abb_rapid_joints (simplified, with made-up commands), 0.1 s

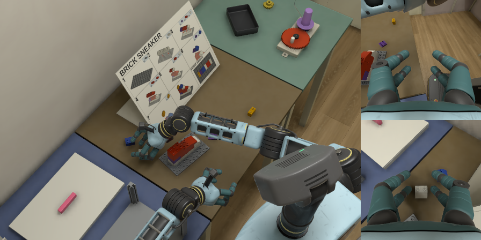R joints 49 8 -48 58 59 -50 60, 645 26 53, 40 58 -71, 82 -57 0, 40, tips 19 -28 131, 19 28 131, -19 29 131, -19 -29 131. L joints 44 43 -69 130 -114 46 -102, 326 -69 150, 4 -82 -57, -100 -5 0, 44, tips 19 30 131, 19 -30 131, -19 -29 131, -19 30 131. Torso joints 722. Base. Camera -96 421 1446, 44 -35 -83, -64 -77 -2
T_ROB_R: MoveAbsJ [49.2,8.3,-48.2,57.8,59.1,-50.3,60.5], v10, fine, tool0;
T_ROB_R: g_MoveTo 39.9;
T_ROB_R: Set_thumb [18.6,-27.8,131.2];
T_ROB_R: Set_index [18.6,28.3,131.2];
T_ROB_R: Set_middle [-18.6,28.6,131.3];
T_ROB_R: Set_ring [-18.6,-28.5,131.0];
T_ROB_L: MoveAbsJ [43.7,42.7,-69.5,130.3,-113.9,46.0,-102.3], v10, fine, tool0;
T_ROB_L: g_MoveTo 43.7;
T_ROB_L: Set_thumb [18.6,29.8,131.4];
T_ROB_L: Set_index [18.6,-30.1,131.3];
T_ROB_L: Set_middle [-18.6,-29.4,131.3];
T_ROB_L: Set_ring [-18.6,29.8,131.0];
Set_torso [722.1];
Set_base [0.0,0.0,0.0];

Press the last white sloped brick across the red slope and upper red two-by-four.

T_ROB_R: MoveAbsJ [48.2,7.1,-48.0,53.9,60.4,-47.9,56.6], v200, fine, tool0;
T_ROB_R: g_MoveTo 31.8;
T_ROB_R: Set_thumb [18.6,-22.9,131.2];
T_ROB_R: Set_index [18.6,23.3,131.2];
T_ROB_R: Set_middle [-18.6,23.6,131.3];
T_ROB_R: Set_ring [-18.6,-23.8,131.0];
T_ROB_L: g_MoveTo 44.0;
T_ROB_L: Set_thumb [18.6,29.5,131.6];
T_ROB_L: Set_index [18.6,-30.8,130.9];
T_ROB_L: Set_middle [-18.6,-29.4,130.9];
T_ROB_L: Set_ring [-18.6,29.5,130.7];
Set_base [0.1,-0.2,0.0];
